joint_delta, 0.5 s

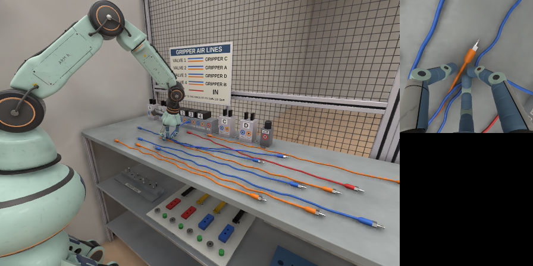R joints 17 35 100 32 46 -42, 488 -62 21, 5 35 -94, 100 0 5, 13, tips 0 -27 146, 9 5 147, -6 4 145. Torso joints 286. Base. Camera -127 -748 366, 74 58 -34, 61 -79 -2

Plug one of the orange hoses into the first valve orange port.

R498511500504489495502t500500500i500500500m497501502 B500500500
